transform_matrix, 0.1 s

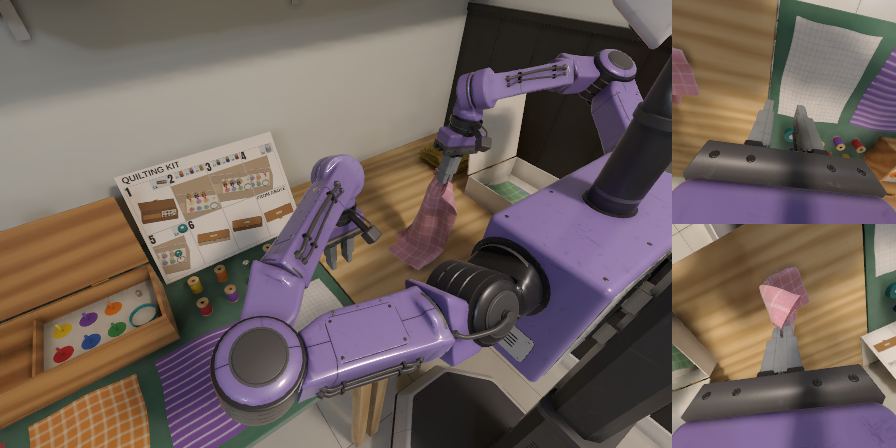R 382 -47 246, 3 15 -99, 20 97 15, 2. L 347 287 180, 0 0 -100, -1 100 0, 29. Base. Camera -65 541 717, 64 -38 -67, -53 -85 -2
right matrix: -0.979 0.199 0.031 0.382 0.202 0.968 0.148 -0.047 -0.001 0.151 -0.988 0.246; gripper: 0.002
left matrix: -1.000 -0.005 0.000 0.347 -0.005 1.000 -0.003 0.287 0.000 -0.003 -1.000 0.180; gripper: 0.029
base: 0.000 0.000 0.000

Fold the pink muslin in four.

right matrix: -0.984 0.174 0.031 0.383 0.176 0.970 0.167 -0.068 -0.001 0.170 -0.985 0.231; gripper: 0.003
left matrix: -1.000 -0.005 -0.001 0.347 -0.005 1.000 -0.003 0.287 0.001 -0.003 -1.000 0.180
